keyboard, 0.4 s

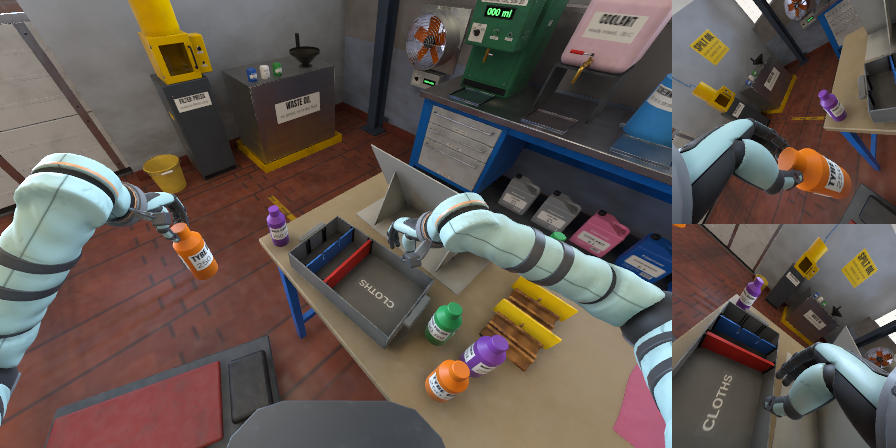R 140 447 346, 0 100 1, -39 -1 92, 26, tips 13 20 105, 18 58 105, 3 58 105. L -309 371 335, 0 100 0, 9 0 -100, 21, tips 13 -23 105, 18 -58 105, 4 -55 105. Base. Head 0 45. Camera 1503, 0 72 69, 100 0 0

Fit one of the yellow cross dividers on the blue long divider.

R> d69 r5 s39 e13 L> x15
